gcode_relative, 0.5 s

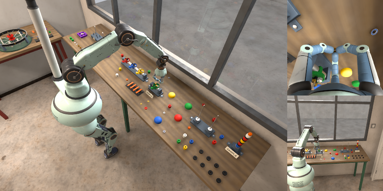R 562 -188 28, 1 0 -100, 56 -83 0, 8, tips 0 -13 131, 10 6 132, -10 5 131. Base. Camera -192 -851 1021, 42 49 -76, 76 -65 0

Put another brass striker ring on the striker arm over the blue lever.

G91 G1 X0.0 Y-0.1 Z7.8 A0.0 B0.0 C0.0 S3.7
